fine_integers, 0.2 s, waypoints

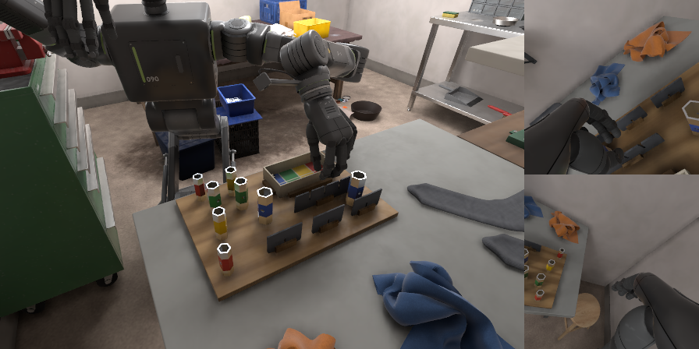R 437 -15 337, 0 0 -100, 100 0 0, 96, tips 15 -12 123, 21 106 124, 4 106 125, -13 107 122, -28 104 102. L 547 377 108, 3 1 -100, -92 -40 -4, 13, tips 15 -32 124, 24 -61 125, 6 -61 125, -10 -40 66, -22 -39 59. Camera 1013 225 467, -79 5 -61, 8 100 -2
43653,-1514,33708,-22203,-22214,43,9600,1493,-1201,12307,2112,10563,12425,394,10631,12533,-1255,10666,12163,-2815,10435,10224,54697,37718,10843,-25999,17107,-347,1340,1495,-3243,12444,2350,-6085,12546,596,-6082,12502,-987,-4033,6581,-2172,-3925,5937

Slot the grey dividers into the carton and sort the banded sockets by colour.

43653,-1521,33710,-22207,-22212,35,9600,1492,-1201,12307,2112,10562,12425,393,10631,12533,-1256,10666,12164,-2816,10434,10224,54632,37663,8272,-25958,17197,-424,1351,1468,-3193,12429,2329,-6128,12521,647,-6118,12470,-988,-4034,6594,-2094,-3941,5922
